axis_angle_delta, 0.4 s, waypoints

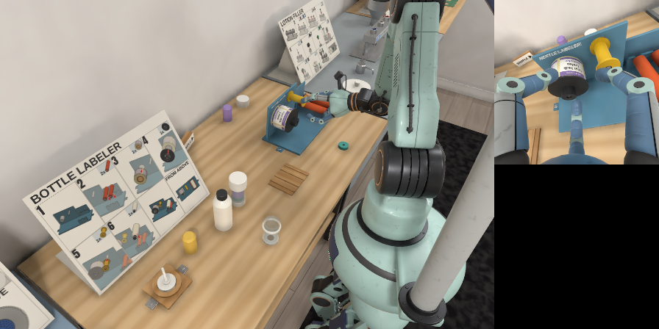R 232 -447 149, 87 -28 -40, -48 -51 -71, 58, tips 0 -37 147, 32 19 146, -32 18 147. Base. Camera 199 614 844, 17 -71 -69, -97 -24 1

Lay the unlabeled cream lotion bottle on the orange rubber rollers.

position: 5.0 10.0 3.8; rotation: 0.37 0.84 0.40 19.3; gripper: 5.6; thumb: 0.0 0.1 0.0; index: -0.1 -0.1 0.0; middle: 0.1 -0.1 -0.1
base: 0.0 0.0 0.0
